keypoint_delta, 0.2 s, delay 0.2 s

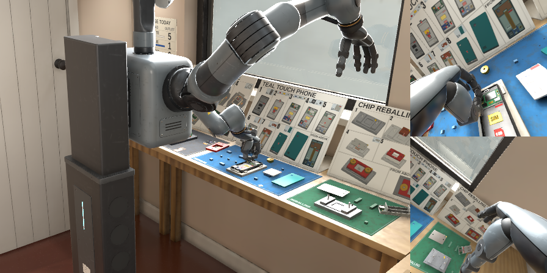R 421 230 1315, 0 100 1, 75 -1 66, 96, tips 17 -13 122, 29 106 123, 6 107 125, -18 107 121. L 191 646 1657, 1 100 1, -61 1 -79, 0, tips 17 -40 107, 24 -50 109, 6 -45 63, -14 -43 56. Base. Camera 667, 1 32 95, 100 -3 0

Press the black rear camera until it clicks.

R500500500t500500500 L499507500500499500500499500t501496499i499504498m500500500r500500500 B500500500
